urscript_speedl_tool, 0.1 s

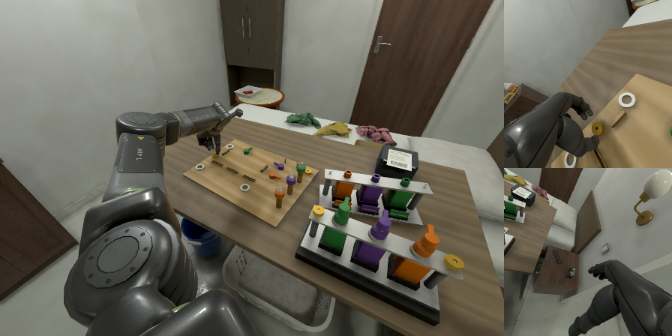R 483 206 -149, 0 100 0, 81 0 59, 96, tips 15 -12 123, 21 106 124, 4 106 125, -13 107 122, -28 104 102. L -179 496 759, 0 100 0, 64 0 -76, 38, tips 15 -21 124, 24 -73 125, 7 -73 125, -10 -40 66, -21 -39 60. Base. Head 54 37. Camera 1397, -2 62 78, 100 3 0

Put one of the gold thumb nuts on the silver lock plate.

speedl(in_tool([0.000, 0.000, 0.000, 0.00, 0.00, 0.00]), a=5) # right
rq_move(0) # right
set_thumb([0.000, 0.000, 0.000]) # right
set_index([0.000, 0.000, 0.000]) # right
set_middle([0.000, 0.000, 0.000]) # right
set_ring([0.000, 0.000, 0.000]) # right
set_little([0.000, 0.000, 0.000]) # right
speedl(in_tool([0.011, 0.013, 0.005, 0.00, 0.00, 0.00]), a=5) # left
rq_move(155) # left
set_thumb([0.000, 0.000, 0.000]) # left
set_index([0.000, 0.000, 0.000]) # left
set_middle([0.000, 0.000, 0.000]) # left
set_ring([0.000, 0.000, 0.000]) # left
set_little([0.000, 0.000, 0.000]) # left
set_base([0.000, 0.000, 0.00])
set_head([0.00, 0.00])
